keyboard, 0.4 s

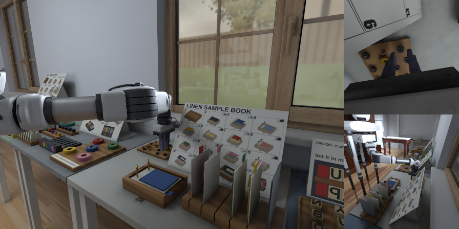R -39 340 830, 0 100 1, -58 0 -82, 26. Base. Camera 392, 0 21 98, 100 1 0

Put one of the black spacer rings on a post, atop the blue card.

> d1 w1
